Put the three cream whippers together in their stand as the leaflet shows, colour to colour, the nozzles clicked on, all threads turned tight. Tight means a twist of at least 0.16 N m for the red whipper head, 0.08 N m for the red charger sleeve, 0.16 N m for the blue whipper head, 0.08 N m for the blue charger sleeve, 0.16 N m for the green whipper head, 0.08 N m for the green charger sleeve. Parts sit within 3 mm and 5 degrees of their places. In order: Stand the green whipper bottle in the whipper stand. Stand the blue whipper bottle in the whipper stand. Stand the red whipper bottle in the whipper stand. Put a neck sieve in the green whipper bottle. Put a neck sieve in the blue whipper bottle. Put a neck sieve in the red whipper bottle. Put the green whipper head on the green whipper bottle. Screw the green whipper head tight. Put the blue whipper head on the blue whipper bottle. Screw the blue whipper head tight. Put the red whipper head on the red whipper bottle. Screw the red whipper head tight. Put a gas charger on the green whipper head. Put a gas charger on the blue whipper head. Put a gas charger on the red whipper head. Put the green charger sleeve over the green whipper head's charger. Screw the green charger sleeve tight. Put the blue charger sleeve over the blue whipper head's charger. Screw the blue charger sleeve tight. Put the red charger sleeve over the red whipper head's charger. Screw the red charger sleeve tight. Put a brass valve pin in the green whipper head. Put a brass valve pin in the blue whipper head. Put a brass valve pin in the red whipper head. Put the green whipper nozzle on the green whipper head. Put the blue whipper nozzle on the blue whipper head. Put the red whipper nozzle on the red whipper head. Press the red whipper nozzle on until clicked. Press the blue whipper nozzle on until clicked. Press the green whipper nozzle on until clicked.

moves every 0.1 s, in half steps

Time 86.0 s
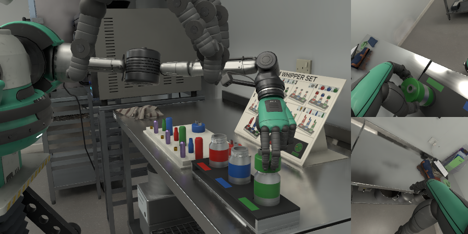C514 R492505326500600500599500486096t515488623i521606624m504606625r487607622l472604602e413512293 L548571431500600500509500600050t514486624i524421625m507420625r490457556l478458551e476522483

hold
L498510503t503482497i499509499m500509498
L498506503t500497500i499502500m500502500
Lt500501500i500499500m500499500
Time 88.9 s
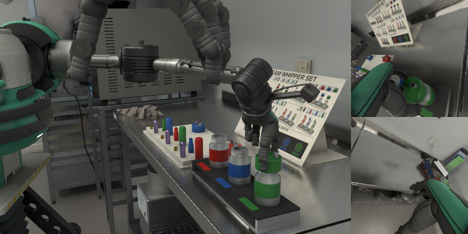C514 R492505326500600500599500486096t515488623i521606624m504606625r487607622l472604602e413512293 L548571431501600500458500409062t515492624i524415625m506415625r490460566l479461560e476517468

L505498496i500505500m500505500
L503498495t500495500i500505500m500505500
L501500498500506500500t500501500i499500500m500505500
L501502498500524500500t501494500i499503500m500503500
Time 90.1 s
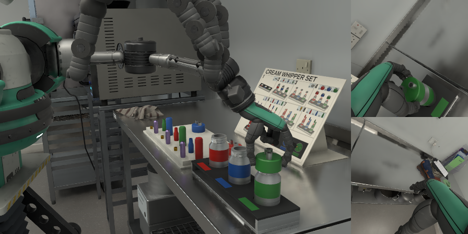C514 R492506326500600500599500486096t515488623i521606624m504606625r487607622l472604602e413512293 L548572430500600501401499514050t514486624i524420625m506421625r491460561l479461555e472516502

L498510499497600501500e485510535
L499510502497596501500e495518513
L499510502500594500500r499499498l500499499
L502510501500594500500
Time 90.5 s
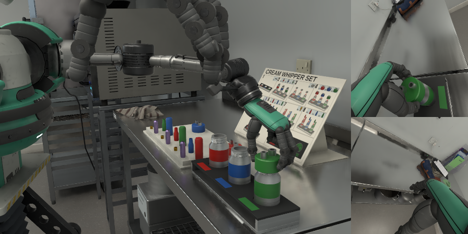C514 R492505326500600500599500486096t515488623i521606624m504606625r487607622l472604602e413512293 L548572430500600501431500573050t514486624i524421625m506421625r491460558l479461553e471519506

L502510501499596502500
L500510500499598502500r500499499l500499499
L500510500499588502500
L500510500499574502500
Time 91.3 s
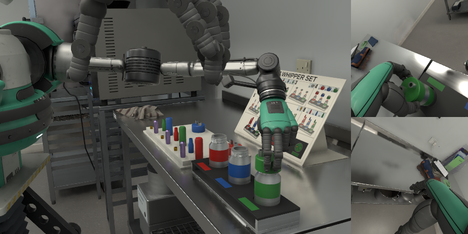C514 R492505326500600500599500486096t515488623i521606624m504606625r487607622l472604602e413512293 L549572430501600500509500600050t515486624i524421625m506421625r490458556l478458551e476522481

hold
hold
L499508502t501482497i499509499m500509498
L499506502t500497500i500501500m500502500
Lt500501500i500499500m500499500
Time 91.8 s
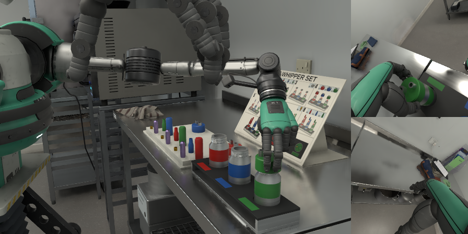C514 R492505326500600500599500486096t515488623i521606624m504606625r487607622l472604602e413512293 L549572430501600500509499600052t515487624i524420625m506420625r490457556l478458551e476522481

L499504502499496502500t500501500i500498500m500498500
L499500502501478503500t500501500i500498500m500498500
L499494502501454503500t500502500i500498500m500498500e488504578
L496494503502428501500t501506500i500495500m500495500r500501502l500501502
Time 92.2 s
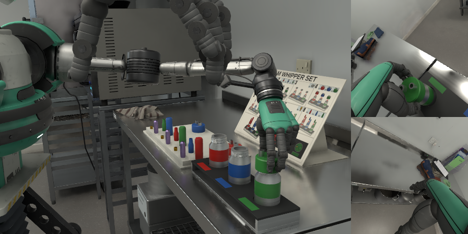C514 R492506326500600500599500486096t515488623i521606624m504606625r487607622l472604602e413512293 L549572430499600501488499599056t514489624i524417625m506418625r490457556l478458551e475523488

L495496502500408500500t501504500i500496500m500496500r500501504l500501503
L496498500498402499500i500498500m501498500r500503505l501502506
L497498496498406499500t500499500r500501506l500501504e481464556
L497500496498408499500t500499500e491468529
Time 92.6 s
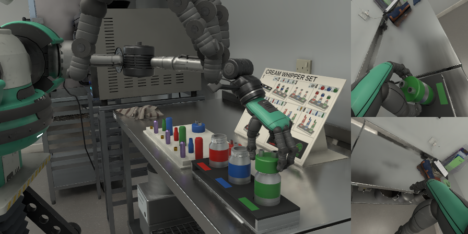C514 R492505326500600500599500486096t515488623i521606624m504606625r487607622l472604602e413512293 L548572431499600501431499572062t515492624i524414625m506415625r490460562l478460556e471519505

L497500496497406501500r500499503l500500502e497496510
L499500497499404502500r500500502e504514489
L500498500500396500500r500500502
L503498499500388500500l500500501
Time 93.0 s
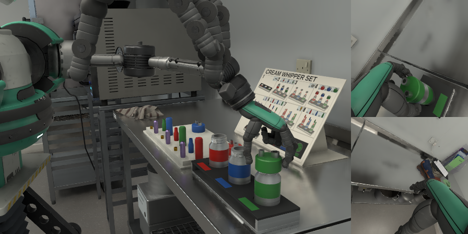C514 R492505326500600500599500486096t515488623i521606624m504606625r487607622l472604602e413512293 L547572430499600499401499513062t515492624i524414625m507415625r490460565l478460558e471519504

L501498498500384500500r500500501
L501500498502384501500e525498402
L499500497502384501500l501501501e521490388
L499500497502386501500
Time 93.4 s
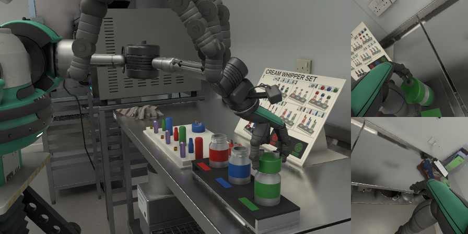C514 R492505326500600500599500486096t515488623i521606624m504606625r487607622l472604602e413511293 L548572430501600498421500439062t515492624i524414625m507415625r490460566l478461559e476518487

L498500499503400502500
L496500500503420504500
L496500500501450503500
hold
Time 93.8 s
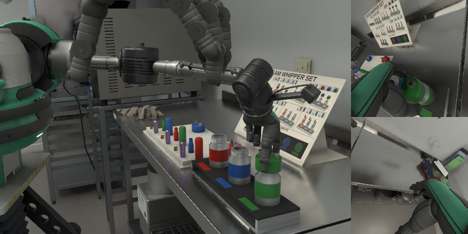C514 R492506326500600500599500486096t515488623i521606624m504606625r487607622l472604602e413511293 L548571430501600499458500409062t515492624i524414625m507415625r490460566l479461559e476519468

hold
hold
hold
L500500500502500501500t500494500i500505500m500505500
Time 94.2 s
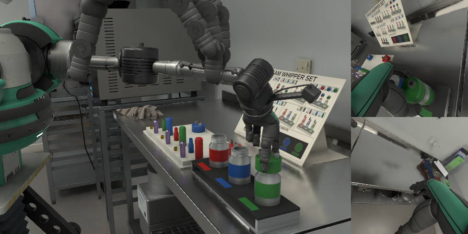C514 R492505326500600500599500486096t515488623i521606624m504606625r487607622l472604602e412511293 L548571430501600500459500409062t515492624i524414625m507415625r490460566l479461559e476519467

L503498499
L503498499503500499500i500505500m500505500
L500500500503504499500t500501500i500505500m500501500
L500502500500522500500t501491499i499505500m500505499r500500499e506494531
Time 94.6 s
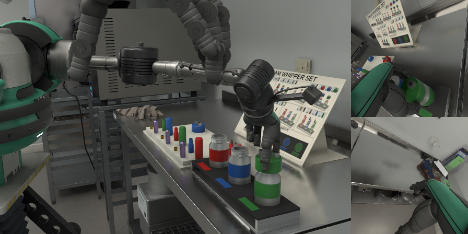C514 R492505326500600500599500486096t515488623i521606624m504606625r487607622l472604602e412511293 L548571430501600501457502410054t515488624i524419625m506419625r490460566l479461559e476519466

L500506500499546502500t501479497i499509499m500510498r500500497l500500498
L500508500500576500500t502470494i498513498m499514497l501500497
L499510502500600500500r500500497e497496617
L499510502499614502500t502471494i499515498m500515497r500500497l501499497e487494621
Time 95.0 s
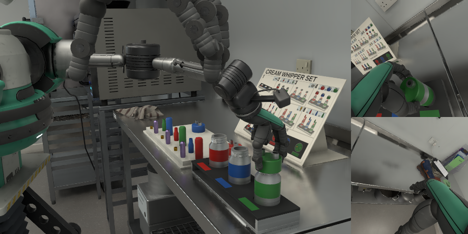C514 R492505326500600500599500486096t515488623i521606624m504606625r487607622l472604602e413512293 L548572430501600501416501446050t515485624i523420625m505420625r491460562l479461556e476517482

L499510502499616502500e481498613
L499510502499616502500r499500497l500500498e474506600
L499510502499614502500r499500497l500500498e476510580
L499510502499608502500e480510557
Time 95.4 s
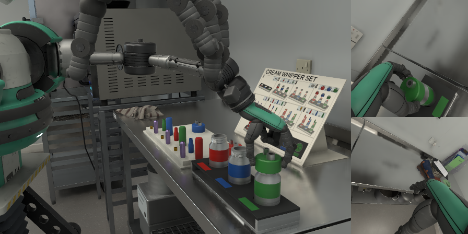C514 R492505326500600500599500486096t515488623i521606624m504606625r487607622l472604602e413512293 L548572430500600501402500521050t515485624i524420625m506420625r490460559l479460554e472517502

L499510502497602501500e487508536
L499510502497596501500r500499498l500499498e489516519
L501510503498594499500e499526497
L501510503500594500500
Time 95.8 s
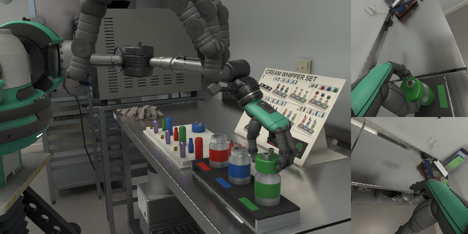C514 R492505326500600500599500486096t515488623i521606624m504606625r487607622l472604602e413512293 L548572430501600500436501577050t515485624i524420625m506420625r490459557l478459552e470519506

L502510501500596500500
L502510501501598503500r500498499l500499499
L502510501499590502500
L502510501499578502500
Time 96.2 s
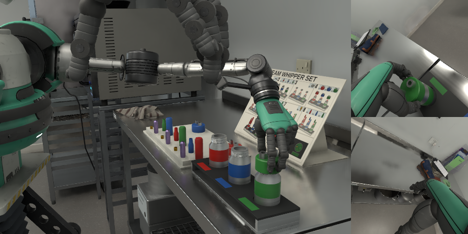C514 R492505326500600500599500486096t515488623i521606624m504606625r487607622l472604602e413512293 L549572430501600500493500600050t516485624i525420625m506421625r490457556l478458551e474524492

L499510502499552502500
hold
hold
hold
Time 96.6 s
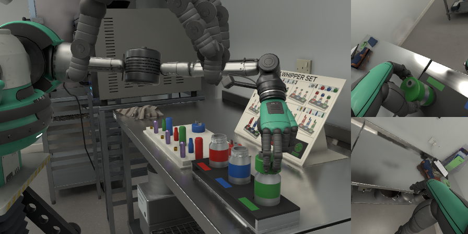C514 R492505326500600500599500486096t515488623i521606624m504606625r487607622l472604602e413512293 L549572430500600500509500600050t516485624i525421625m506421625r490457556l478458551e476522481

L499506502t500480497i499509499m500510498
L499504502500502500500t500495500i500502500m500502500
Lt500501500i500499500m500499500
L501504503502496501500t500501500i500499500m500499500
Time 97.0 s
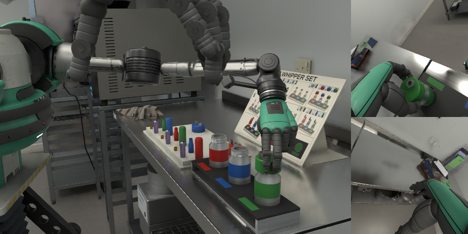C514 R492506326500600500599500486096t515488623i521606624m504606625r487607622l472604602e413512293 L549572430501600500510500599053t515487624i525419625m506419625r490457556l478458551e476522481

L501500503502476501500t500502500i500498500m500498500
L499494502502454501500t500502500i500498500m500498500e491508577
L498494503502428501500t500506500i499495500m500495500r500501502l500501501
L497496501499408502500t500504500m500496500r500503503l501502505e474492600
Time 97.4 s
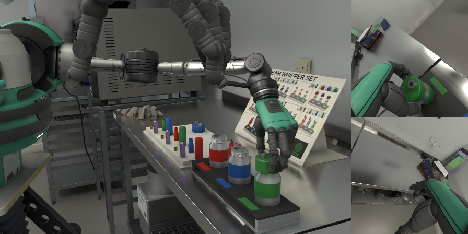C514 R492505326500600500599500486096t515488623i521606624m504606625r487607622l472604602e413512293 L549572431500600502474498596061t515491624i524415625m506415625r490458557l478459551e474523494

L496498500497402501500i499498500r500502506l500501504
L495498497498404499500m501500500r500501504l501502504
L496500495500406500500i500501500m500501500l500501504
L497500496500404500500t500499500r500500502l501501504e499494506
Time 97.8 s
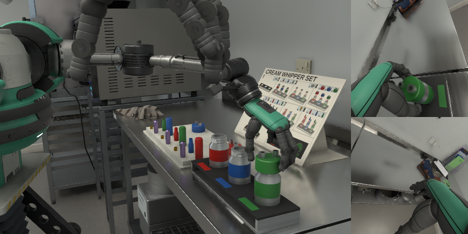C514 R492505326500600500599500486096t515488623i521606624m504606625r487607622l472604602e413512293 L548572431499600501420499560063t515492624i524414625m506414625r490460562l478461557e470518506

L501500498498400499500r500500502l500499503e505512487
L503500499498394499500r500500502l501500502
L503496499500388500500r500500502
L499498497502384501500r500500502
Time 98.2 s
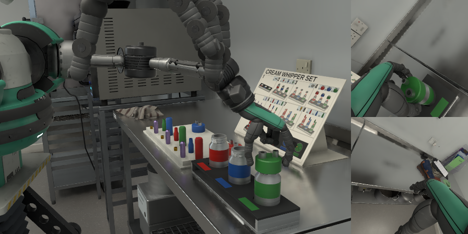C514 R492505326500600500599500486096t515488623i521606624m504606625r487607622l472604602e413512293 L548572431499600499400499491062t515492624i524414625m506415625r490460564l479461560e473519501

L499498497502384501500r500500502e525496402
L499500497502384501500e521490388
L501500498502386501500
L498500499502402501500
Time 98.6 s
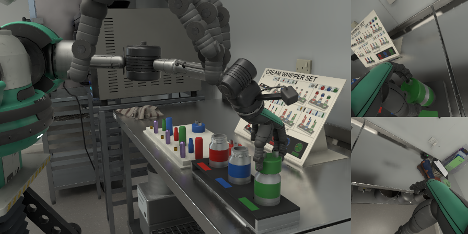C514 R492506326500600500599500486096t515488623i521606624m504606625r487607622l472604602e413512293 L549572430501600499435500424062t515492624i524414625m506415625r490460566l479461560e477518480

L497500498502422501500
L496500500502454501500
hold
hold
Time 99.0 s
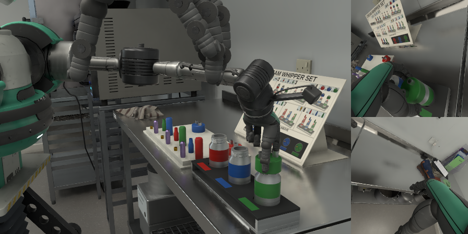C514 R492506326500600500599500486096t515488623i521606624m504606625r487607622l472604602e413512293 L548572430501600500458500409062t515492624i524414625m506415625r490460566l479461560e476519467

hold
hold
L501500498t500495500i500505500m500505500
hold
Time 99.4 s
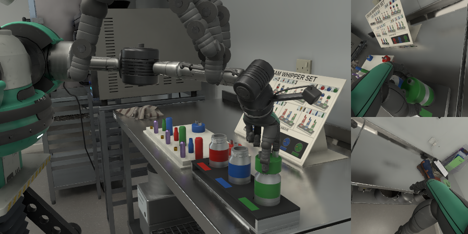C514 R492506326500600500599500486096t515488623i521606624m504606625r487607622l472604602e413512293 L549572430500600500458500409057t515490624i524417625m506417625r490460566l479461560e476519467

Lt500495500i500505500m500505500
L500500500499504502500t500496500i500501500m500505500
L500502500499522502500t500495500i500503500m500503500e503494527
L500506500500546500500t501484498i499508499m500507498r500500498l500500498
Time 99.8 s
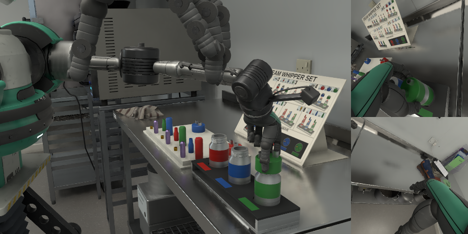C514 R492505326500600500599500486096t515488623i521606624m504606625r487607622l472604602e413512293 L549572430500600500450500414053t516487625i524419625m506420626r490460566l479461560e476519468

L500508500500576500500t501473495i499514498m500512497r500500497
L499512502500598500500t501471494i499514498m500513496l501500497e497498613
L499512502499612502500t502471494i499516498m500515497r500500497e488496619
L499510502499616502500r500500497l501499497e482498611
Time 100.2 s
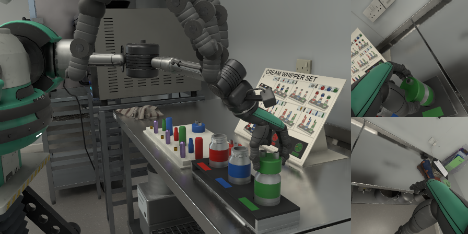C514 R491505326500600500599500486096t515488623i521606624m504606625r487607622l472604602e412511293 L548573430500600500407500464050t515485624i525420625m506420625r490460562l479461557e476518488

L499510502499616502500e475508598
L499510502500614500500i498515498r500500497l500500498e473512581
L499512502500608500500l500500498e481508556
L499512502499602502500t502471493r500499497l500500498e485506535
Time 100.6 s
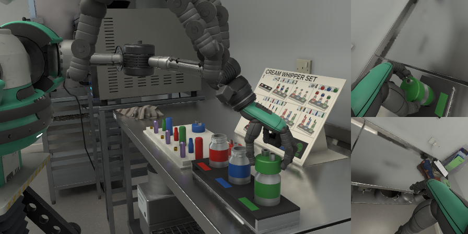C514 R492506326500600500599500486096t515488623i521606624m504606625r487607622l472604602e413512293 L548573430500600501408500539050t516485624i524420625m506421625r491460559l479461554e471518504

L501510503499596502500e491516516
L501510503499592502500l500499498e500524496
L501512503499592502500
L501510503499596502500t501471494r499499499
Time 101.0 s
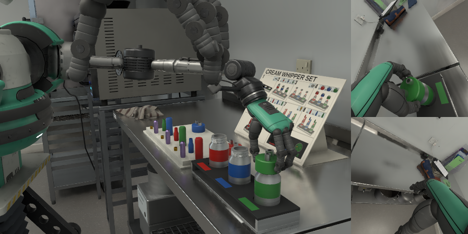C514 R492506326500600500599500486096t515488623i521606624m504606625r487607622l472604602e413512293 L548573430500600501449499586050t516485624i524420625m505420625r491459557l479460552e471521504

L501510503499598502500
L502510501499590502500
L502512501499578502500r500499499l500499499
L500510500500552500500
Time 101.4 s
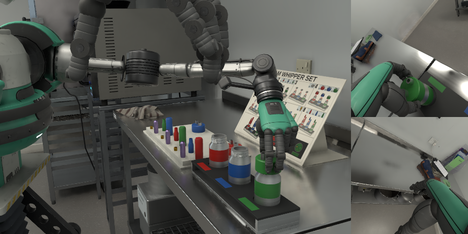C514 R492505326500600500599500486096t515488623i521606624m504606625r487607622l472604602e413512293 L549573430501600500504500600050t516485624i524420625m506421625r490458556l478459551e475523487

L499510502502524501500
hold
hold
L501508503t500473494i498514498m501513497r500499500
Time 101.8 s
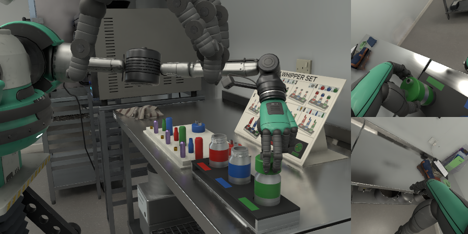C514 R492505326500600500599500486096t515488623i521606624m504606625r487607622l472604602e413512293 L549573430501600501510499600050t516486624i524421625m506421625r490458556l478458551e476522481

L501506503t500488499i499506500m500506499
Lt500501500i500499500m499500500r500501500
L501506503499496502500t500501500m500499500r500501500
L501502503499478502500t500501500i500498500m500498500
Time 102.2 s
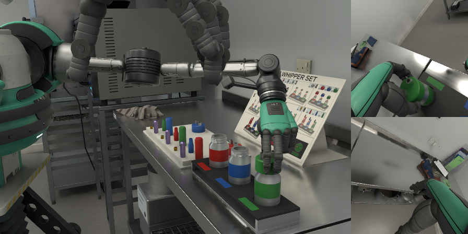C514 R492506326500600500599500486096t515488623i521606624m504606625r487607622l472604602e413512293 L549573430500600501508499600054t516488624i524418625m505419625r490458556l478458551e476522481

L501496503501454503500t500502500i500498500m500498500e488508578
L498494503501426503500t500503500i500497500m500496500
L496496503500408500500t500505500i500495500m500495500r500501504l501502502
L496498500498402499500t500503500i499496500m501496500l500502505
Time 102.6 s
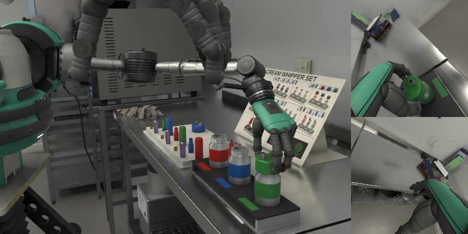C514 R492505326500600500599500486096t515488623i521606624m504606625r487607622l472604602e413512293 L549573431499600501457498590062t516491624i525414625m505415625r490459558l479460552e473523499

L496498495498404499500m501499500r500501507l500501504e483466555
L498498495498406499500t499500500i499501500l500501506
L499500497498406499500r500501504e497474510
L499500497497404501500r500500502l501500504
